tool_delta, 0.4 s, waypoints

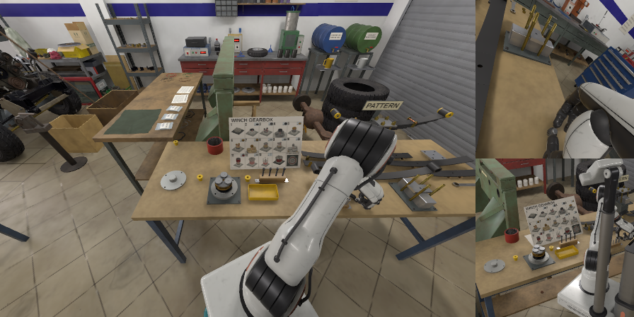R 593 715 449, 0 100 0, 81 0 -58, 6, tips 24 47 155, 25 86 157, 9 62 105, -14 57 93, -30 55 85. Base. Camera 720, 0 69 73, 100 0 0

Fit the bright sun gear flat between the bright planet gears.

R500500500500500500494t500504500i500492500m500501500l500500500
